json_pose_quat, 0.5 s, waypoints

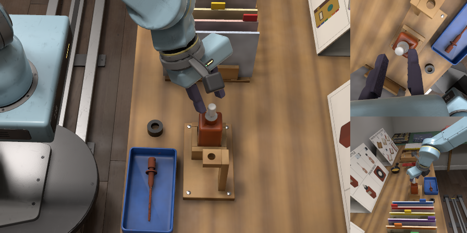R 501 -213 149, 34 -30 -89, -71 -70 -4, 32. Camera 478 -727 866, -2 56 -83, 100 3 0
{"arm": {"position": [0.501, -0.213, 0.149], "rotation": [0.072, 0.896, -0.379, 0.219], "gripper": 0.032}}

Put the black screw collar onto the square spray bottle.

{"arm": {"position": [0.420, -0.174, 0.151], "rotation": [-0.015, 0.640, -0.762, 0.099], "gripper": 0.041}}
